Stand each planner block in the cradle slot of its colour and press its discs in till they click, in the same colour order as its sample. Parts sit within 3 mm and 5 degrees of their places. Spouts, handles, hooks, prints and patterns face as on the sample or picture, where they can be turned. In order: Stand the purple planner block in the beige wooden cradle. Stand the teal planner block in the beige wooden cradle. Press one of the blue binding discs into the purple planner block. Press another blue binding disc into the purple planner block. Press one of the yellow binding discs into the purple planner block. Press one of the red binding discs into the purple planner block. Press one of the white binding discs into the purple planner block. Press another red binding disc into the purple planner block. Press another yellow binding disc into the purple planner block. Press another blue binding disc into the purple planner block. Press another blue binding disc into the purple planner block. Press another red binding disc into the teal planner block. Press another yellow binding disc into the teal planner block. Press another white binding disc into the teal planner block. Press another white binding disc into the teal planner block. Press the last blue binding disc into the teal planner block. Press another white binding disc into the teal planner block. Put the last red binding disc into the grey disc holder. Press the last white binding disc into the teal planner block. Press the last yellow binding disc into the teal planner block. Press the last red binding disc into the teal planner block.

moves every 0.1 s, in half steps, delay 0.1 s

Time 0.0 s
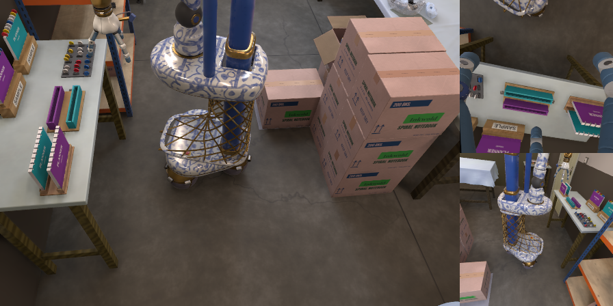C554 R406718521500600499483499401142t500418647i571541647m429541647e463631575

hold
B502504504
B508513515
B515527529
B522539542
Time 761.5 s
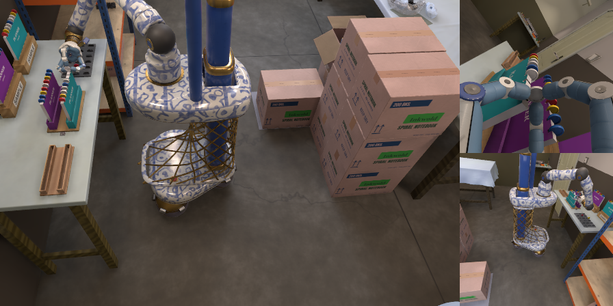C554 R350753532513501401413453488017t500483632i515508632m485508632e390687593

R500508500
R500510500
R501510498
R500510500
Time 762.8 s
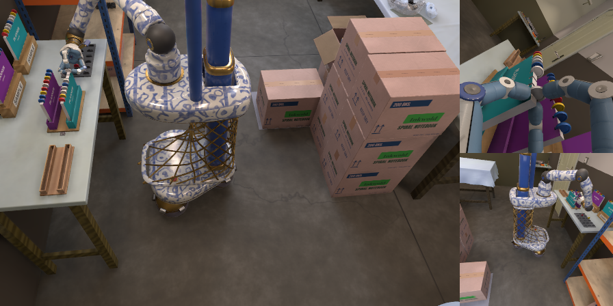C554 R350756532513501401413453488018t500483632i516508632m485508632e390689594

hold
hold
Ri500501500m499501500
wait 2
Rt500499500i501501500m499501500
Rt500494500i505503500m495503500
Rt500494501
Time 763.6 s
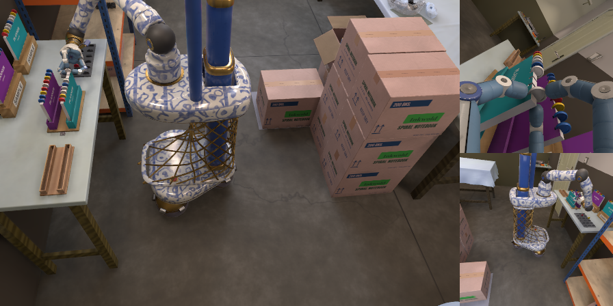C554 R350756532513501401413453488025t500480632i518510633m482510632e390689594

Rm497502500
hold
hold
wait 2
R498500511
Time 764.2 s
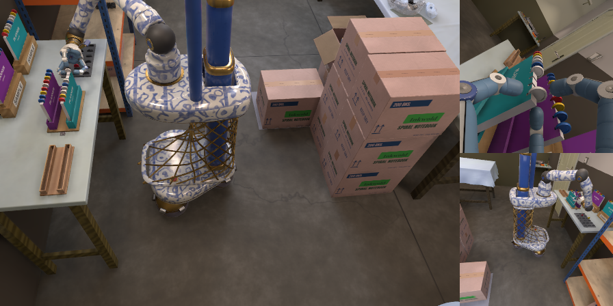C554 R350756532513501401413453488036t500474633i522513633m478513632e390689594

R498500524
R497500533
R496500535
R495496536
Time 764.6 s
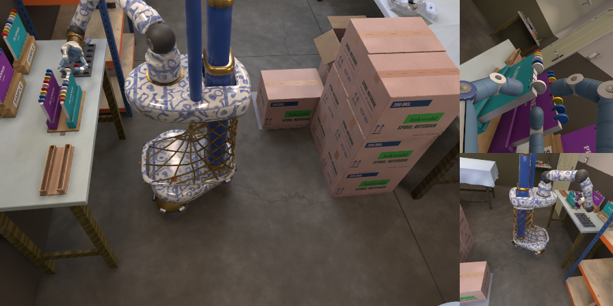C554 R349756537513501401412453488036t500474633i522513633m478513632e390690595

R494494534
R496492523505498503500
R498492511508494507500
R498490503514490512500
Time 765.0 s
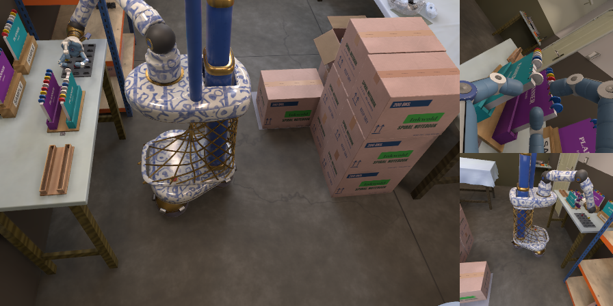C554 R349755543513504401413452486036t500474633i522513633m478513632e391691596

R499492502517488514500
R499490502522486517500
R497490501526484519500
R498488499528482520500
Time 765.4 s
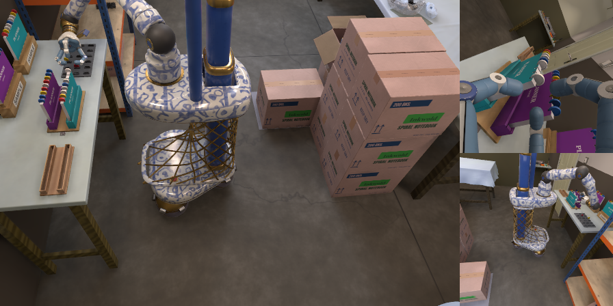C554 R348754544521519404421446472036t500474633i522513633m478513632e391685593

R499488497526482519500
R499486497527482522500
R500484496527482522500
R500484496527482522500
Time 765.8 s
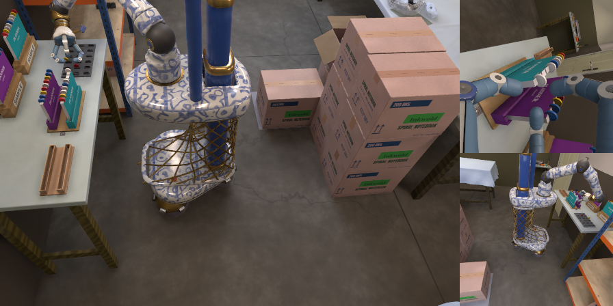C554 R348752543528540413434442452036t500474633i522513633m478513632e391675587

R500486496528482520500
R500486496528482520500
R500484496528482520500
R500484496526482519500
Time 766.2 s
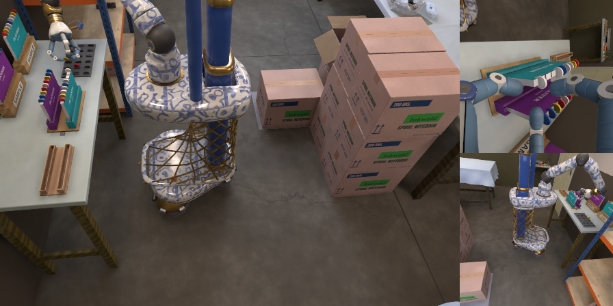C554 R348749543531561427450444433036t500474633i522513633m478513632e394665579

R500484496525482521500
R500486496527482522500
R501486494528482520500
R501486494528482520500
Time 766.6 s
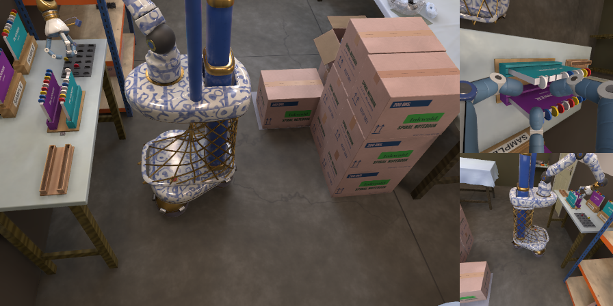C554 R349747542529577444468452418036t500474633i522513633m478513632e398656571

R501486494528482520500
R503488495527482522500
R503490495527482522500
R501490494528482520500
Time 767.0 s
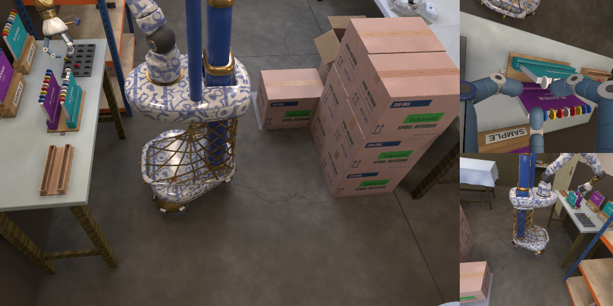C554 R349745542522590464486466407036t500474633i522513633m478513632e404647562

R502492492528482520500
R502492492528482520500
R504492493526484519500
R501494494524484518500
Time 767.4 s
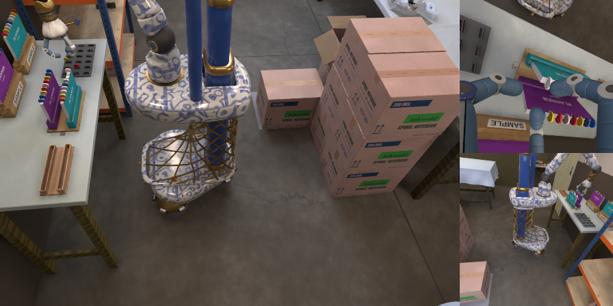C554 R349743541511598484502484401036t500474633i522513633m478513632e411641554

R501496494521486516500
R503494490515490513500
R504492484511494509500
R504496472507496504500
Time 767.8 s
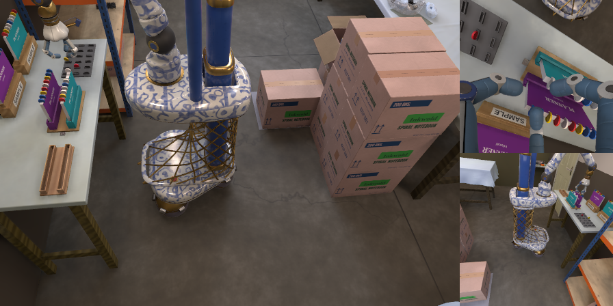C554 R349742539501600498512498401036t500474633i522513633m478513632e417637548

R503504463
R505508464
R505508471
R503506483
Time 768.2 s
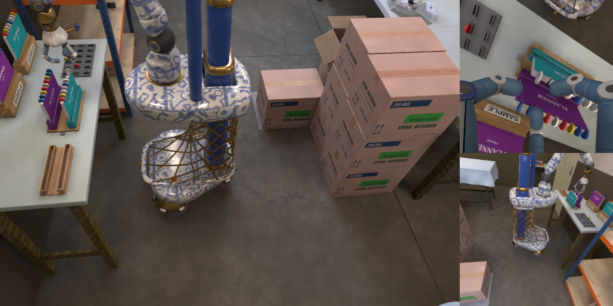C554 R350743532500600500513500401036t500474633i522513633m478513632e418637545

hold
hold
hold
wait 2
Rt500494505i506503506m494503506
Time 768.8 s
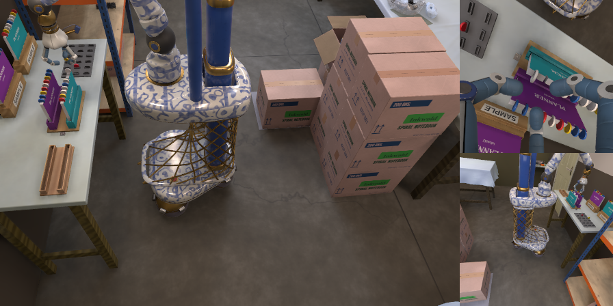C554 R350744531501600500513500401036t500474633i522513633m478513632e417637544

Rt500477513i521512514m479512514
Rt500460515i533519515m467519515
Rt500453507i538522508m462522508
hold
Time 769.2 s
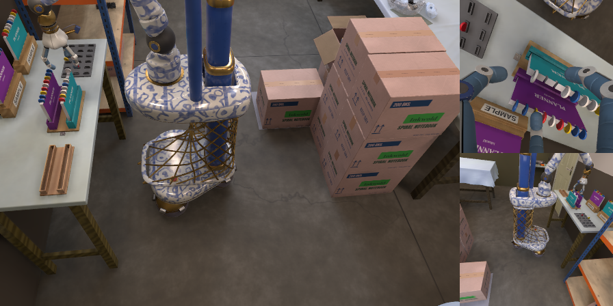C554 R350743531501600500513500401094t500443648i547527648m453527648e417637544

Rt500483498i518510498m482510498
Ri508505498
hold
Rt500503500i500500499m501499500
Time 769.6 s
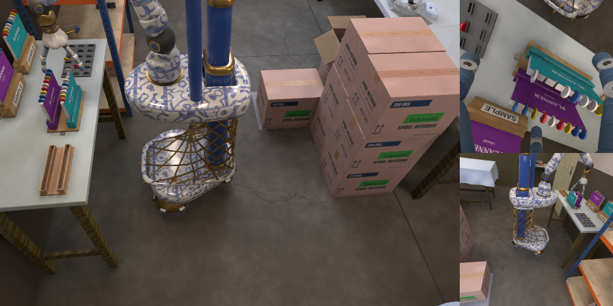C554 R350743531501600500513500401142t500418647i570541647m429541647e417637544

R500502500t500512500i494496500m507496500
R500508500t500512500i490494500m510494500
R500512500t500510500i490494500m509495500
R500512500t500506499i491495499m509495499
Rt500505500i491495500m509495500
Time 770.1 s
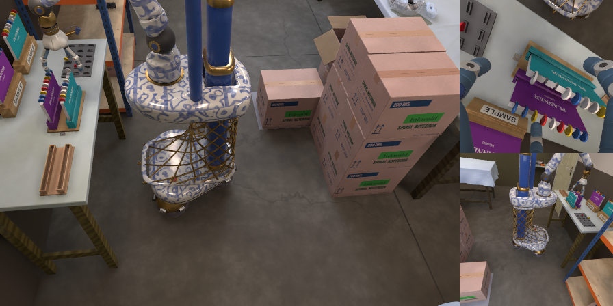C554 R350745531501600500513500401121t500432647i560534647m440534647e416637545

Rt500504500i490494500m509495500
Rt500505500i489494500m510494500
R500500500t500507500i490494500m510495500
Rt500508500i490494500m510495500
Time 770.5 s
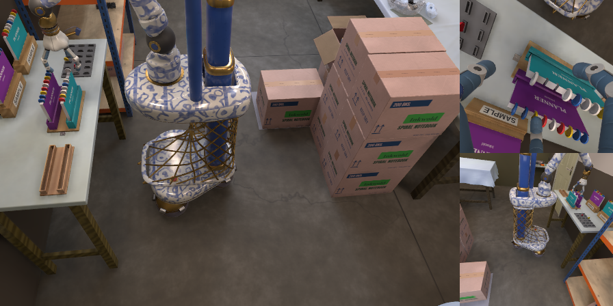C554 R350746531501600500513500401099t500438647i548528647m451528647e416638545

Rt500508500i490494500m510494500
Rt500508500i490494500m510494500
Rt500508500i490494500m510494500
Rt500508500i489494500m511494500
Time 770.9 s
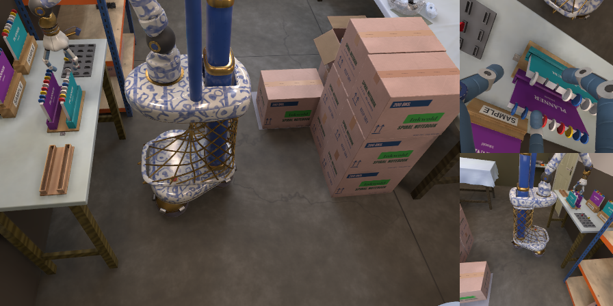C554 R350746531501600500513500401075t500448647i536521647m463521647e416638545

Rt500511500i489494500m511494500
Rt500512500i489494500m511494500
Rt500512500i489494500m511493500
Rt500513500i490494500m510494500
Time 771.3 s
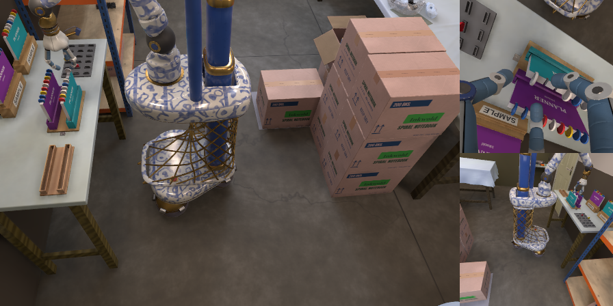C554 R350746531501600500513500401047t500461647i524514647m476514647e416638545

Rt500513500i495497500m505497500
Rt500513500i496498500m504498500
Rt500503499i496498498m505497498
Rt500510495i485491492m516491492
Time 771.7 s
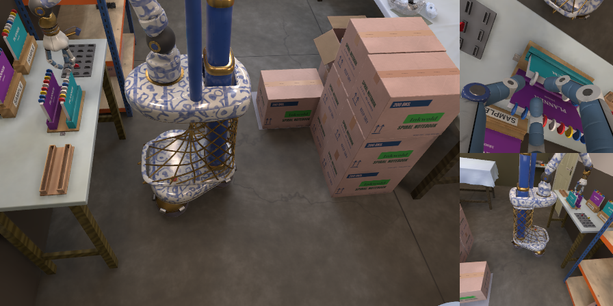C554 R350746531501600500513500401025t500477647i516510647m483510647e416638545

Rt500504500i500499500m501500500
Rt500507498i494496497m506496497
Rt500513494i487492491m513492491
Rt500500501i505503502m495503502
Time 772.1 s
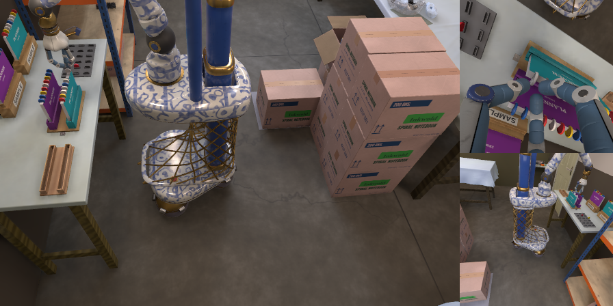C554 R350746531501600500513500401009t500484645i509505643m491505644e416638545

hold
Ri509507505m491507505
hold
hold
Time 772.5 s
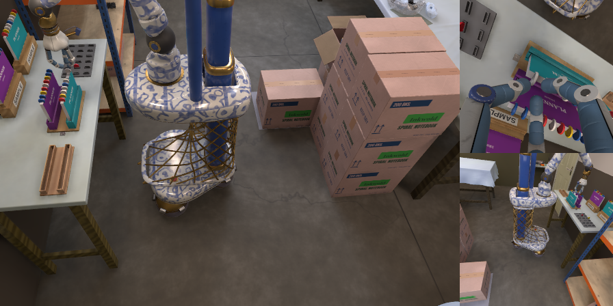C554 R350746531501600500513500401017t500483646i514508646m486508646e416638545

R499514502
R498528503
R498534503
R497530501
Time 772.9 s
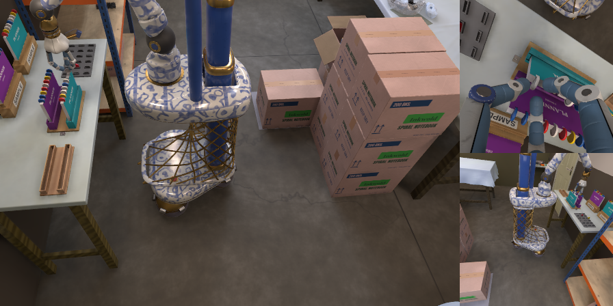C554 R350750531501600500513500401019t500482646i515509646m485509647e414638545

R500518500
hold
hold
hold
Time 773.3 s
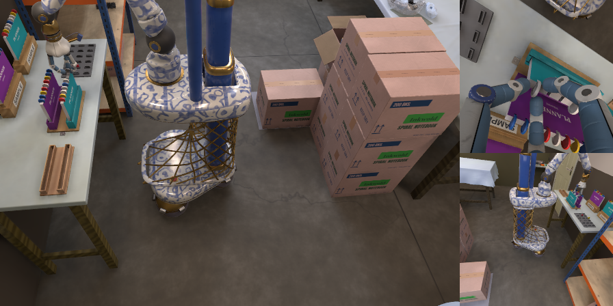C554 R350753531501600500513500401019t500482646i515509646m485509647e412640546

hold
R501498498
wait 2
Rt500502500i498499500m502499500
Rt500505500i496498500m504497500
hold
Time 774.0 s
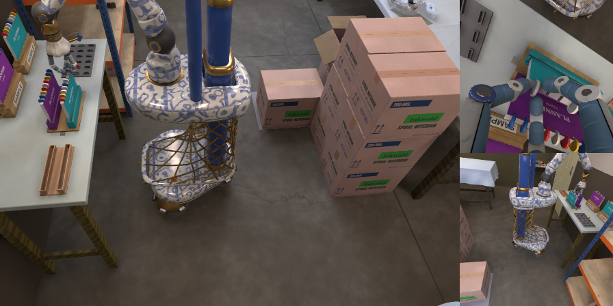C554 R350753531501600500513500401019t500483646i515509646m485509647e412639546

Rt500505500i496498500m504497500
Rt500505500i496498500m505498500
Rt500505500i496498500m505498500
Rt500505497i493496496m508496496
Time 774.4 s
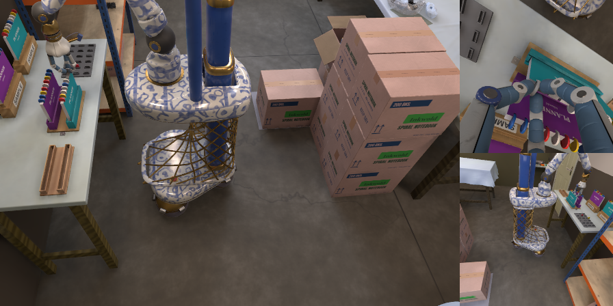C554 R350753531501600500513500401009t500488647i511507647m489506647e412639546

Rt500517489i478487484m521486483
Rt500527480i467480469m532480469
Rt500530477i469479468m531479467
Ri469480468m531479468
